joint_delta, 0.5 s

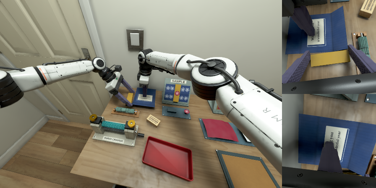R joints 94 -10 -120 29 -61 79 134, 603 -12 14, 0 0 -100, -99 15 0, 0. L joints 89 32 -101 70 126 -62 114, 558 73 31, -4 -57 -82, -100 6 0, 103. Torso joints 301. Base. Head 1 44. Camera 151 2 454, 72 2 -69, 2 -100 0

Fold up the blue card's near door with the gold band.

R494498499496499498498500 L526516498527466578534495 T501 B500500500 E500500
